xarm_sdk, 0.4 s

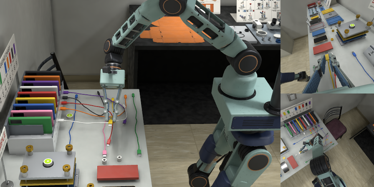R 532 56 166, 6 70 -71, 100 -7 0, 15. Base. Camera 532 1285 1041, -8 -84 -53, -100 7 4
arm.set_servo_cartesian([531.6, 56.5, 166.5, 179.6, -44.5, 86.0])
arm.set_gripper_position(92)
base.move(0.0, 0.0, 0.0)

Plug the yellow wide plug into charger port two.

arm.set_servo_cartesian([539.1, 45.0, 266.9, 179.6, -43.5, 71.9])
arm.set_gripper_position(0)
